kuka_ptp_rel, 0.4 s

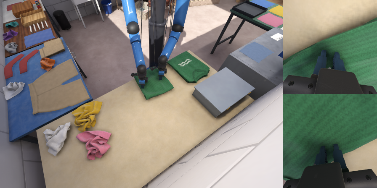R joints -30 32 31 0 -63 -69, 509 27 822, 1 0 -100, 99 16 1, 20. L joints -10 -7 86 0 -78 109, 371 163 822, 1 0 -100, 99 16 1, 20. Torso joints 844. Base. Camera 1145 269 1792, -48 -20 -85, -30 95 -6

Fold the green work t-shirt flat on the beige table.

R: PTP_REL {A1 -0.13, A2 -0.73, A3 1.12, A4 0.04, A5 -0.28, A6 -3.87}
R: GRIP(19.8)
L: PTP_REL {A1 -2.71, A2 -1.42, A3 1.36, A4 -0.33, A5 -0.01, A6 6.89}
L: GRIP(19.7)
